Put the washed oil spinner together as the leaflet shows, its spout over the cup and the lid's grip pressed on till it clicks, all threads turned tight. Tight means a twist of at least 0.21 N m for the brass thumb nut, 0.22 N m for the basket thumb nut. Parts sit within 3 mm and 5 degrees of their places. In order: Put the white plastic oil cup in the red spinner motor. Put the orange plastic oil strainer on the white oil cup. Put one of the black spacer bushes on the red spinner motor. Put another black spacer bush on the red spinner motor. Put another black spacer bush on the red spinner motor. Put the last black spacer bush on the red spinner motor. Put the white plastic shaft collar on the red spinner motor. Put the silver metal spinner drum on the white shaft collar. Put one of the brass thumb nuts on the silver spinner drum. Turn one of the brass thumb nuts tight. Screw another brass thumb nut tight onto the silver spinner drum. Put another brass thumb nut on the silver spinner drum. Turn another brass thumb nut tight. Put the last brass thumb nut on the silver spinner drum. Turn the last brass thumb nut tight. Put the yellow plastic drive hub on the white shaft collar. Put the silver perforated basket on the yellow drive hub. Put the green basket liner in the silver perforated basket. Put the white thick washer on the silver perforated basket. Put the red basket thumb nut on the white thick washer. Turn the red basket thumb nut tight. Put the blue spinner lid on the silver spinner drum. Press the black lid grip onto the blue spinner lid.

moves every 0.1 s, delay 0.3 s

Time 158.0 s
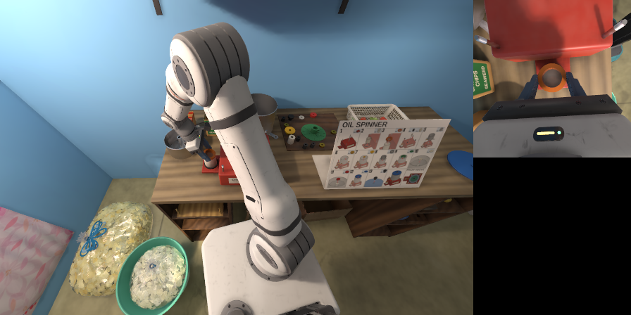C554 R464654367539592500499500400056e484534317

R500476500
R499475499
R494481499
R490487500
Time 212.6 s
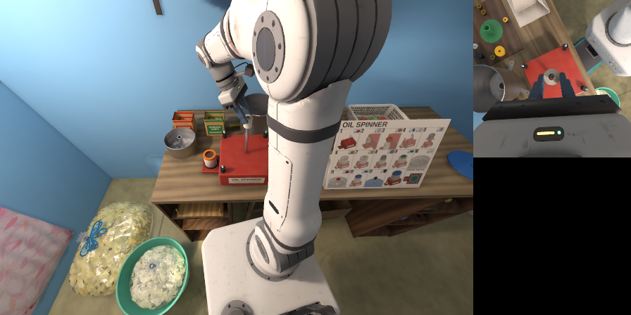C554 R504604367545588482465499406030e511519297

R500528500
R499534500
R499540501
R500543500
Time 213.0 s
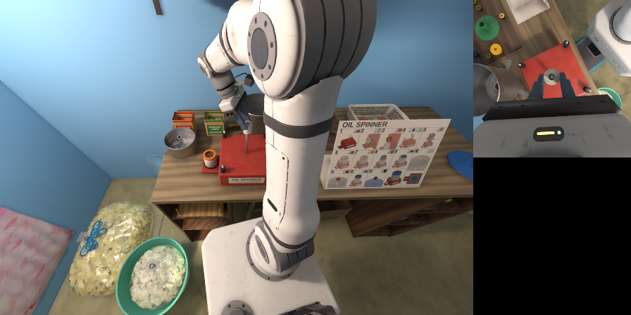C554 R504612367545588482465499406030e510520300

R500542500
R500538500
R500531500
R500522500
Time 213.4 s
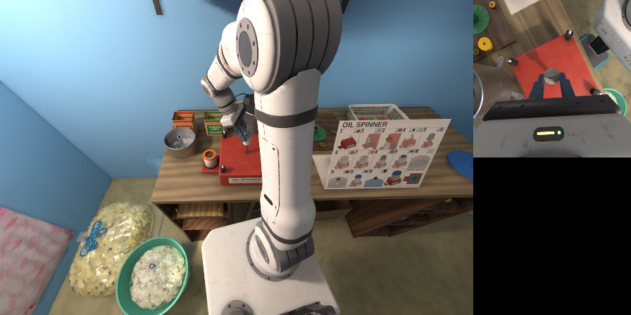C554 R504629367545588482464499407029e507523307

R500511500
hold
hold
R499501500500500501526
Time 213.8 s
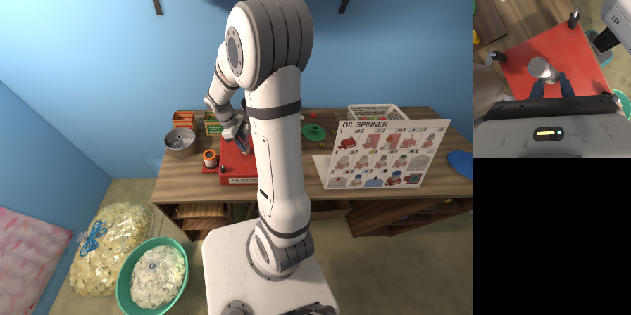C554 R504643367545588482464499407029e504526315

hold
R500501500
R500501500
hold
hold
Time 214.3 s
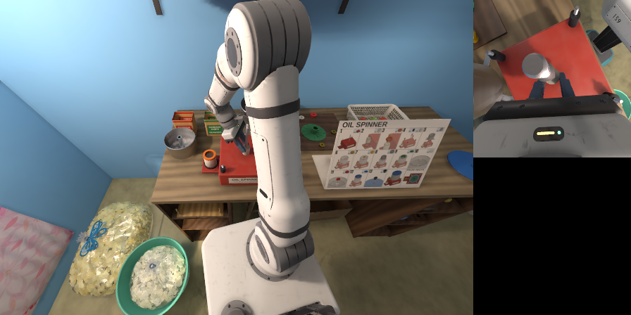C554 R504643367545588482464499407030e503527315

hold
hold
R492493503
R477482508
R472473514500498499500
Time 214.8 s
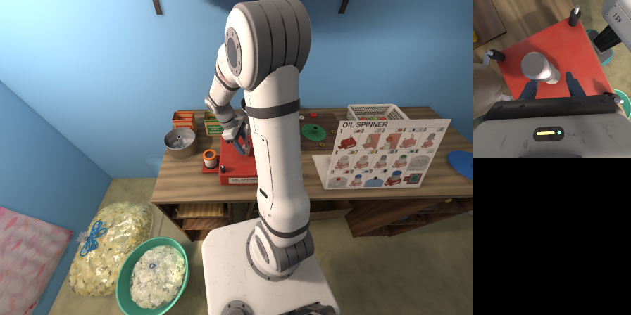C554 R504643367544588482464499407055e504527315

R480469518500495498500
R500472525500492498500
R521480533499489497500
R535488539499487496500
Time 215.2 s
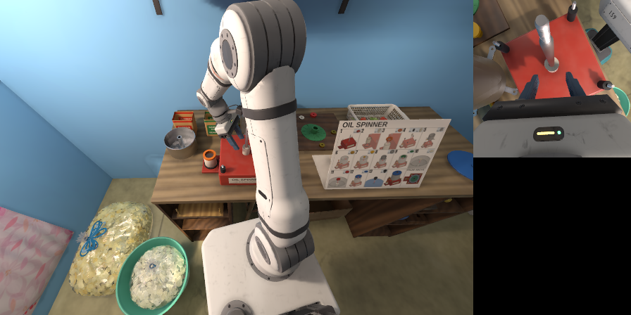C554 R497637370545588483466499406055e501527315

R538493541499486496500
R538494541500485495500
R538495542501485495500
R538496542501486495500
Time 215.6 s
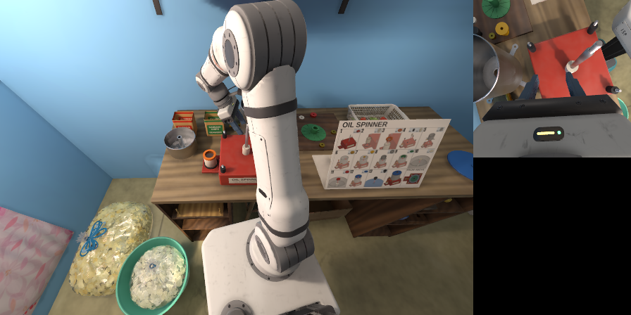C554 R503628383550586489480499402055e503527317

R538497542501486496500
R533502537501487496500
R524510527501489497500
R513512516501493498500
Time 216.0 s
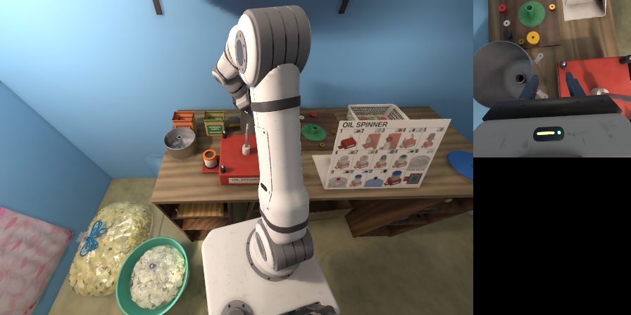C554 R520626401557582500501499400055e507530323

R505506507
hold
R500500500
hold
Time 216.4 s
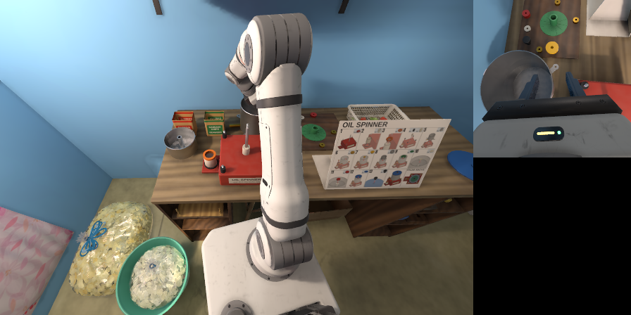C554 R530629413559580510517499401055e510533329

hold
R500511499500500500469
R500521499
R501527500
R501526500
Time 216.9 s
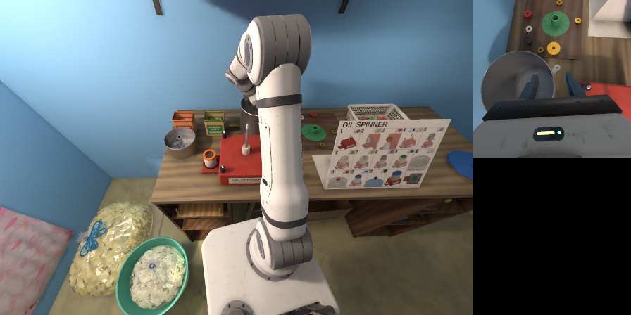C554 R531629414560580510517500401055e510534329

R500523499500501500500
R499518500
R500511500
hold
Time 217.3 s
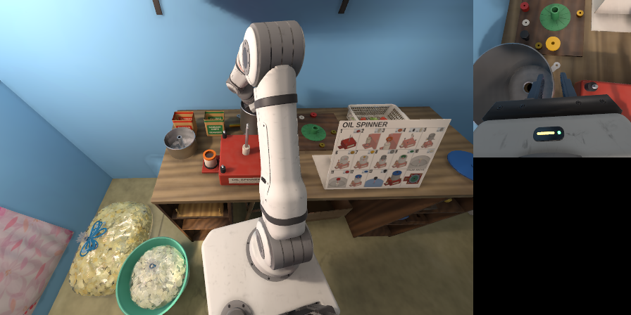C554 R531639413560580510517500401028e510537334

hold
hold
R500500500500500500476
hold
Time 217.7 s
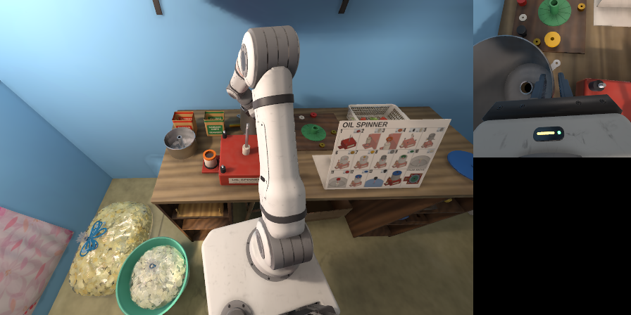C554 R531644413560580510516500401024e509539336

hold
hold
hold
hold
R499498500
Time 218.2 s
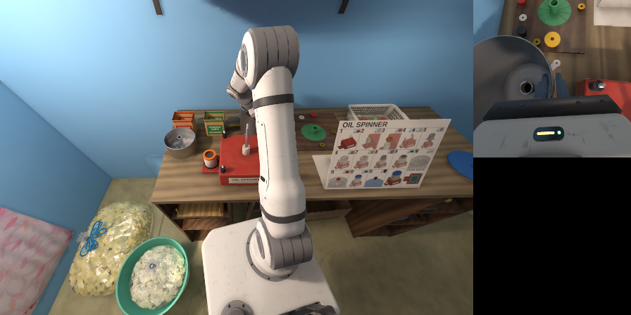C554 R531644413560580510516500401010e509539336

R499492500
R500484500
R500477500
R499472500
